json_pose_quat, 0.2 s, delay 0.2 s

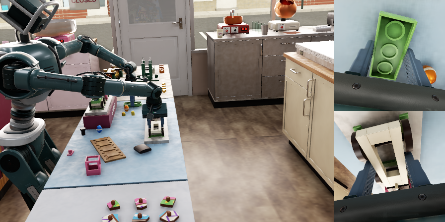R 564 -27 892, 1 37 -93, -100 1 0, 46. L 430 451 864, -1 0 -100, -2 -100 0, 47. Base. Camera 591 -1632 1508, 2 95 -32, 100 -3 -5
{"right": {"position": [0.564, -0.027, 0.892], "rotation": [0.135, -0.692, 0.697, 0.131], "gripper": 0.046}, "left": {"position": [0.430, 0.451, 0.864], "rotation": [0.001, -1.000, 0.012, 0.003], "gripper": 0.047}, "base": [0.000, 0.000, 0.000]}

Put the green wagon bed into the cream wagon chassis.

{"right": {"gripper": 0.057}, "left": {"gripper": 0.043}}
